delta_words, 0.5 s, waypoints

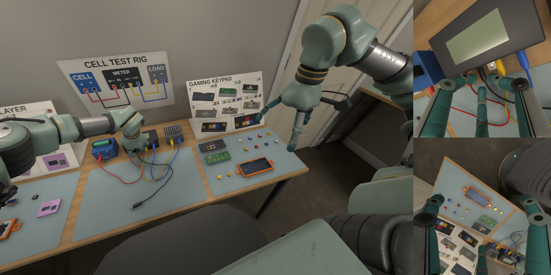R 238 305 346, 0 100 0, -93 0 -37, 142, tips 0 -82 147, 71 41 147, -71 41 147. L -329 542 453, -27 94 21, 90 17 40, 22, tips 0 20 147, 15 -10 146, -16 -9 146. Base. Camera 590, 0 71 70, 100 0 0

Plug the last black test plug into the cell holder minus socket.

R right 0 tipaway 0 L right 4 up 10 near 11 ccw 1 open 3t500501500i503500501m498499500 B500500500
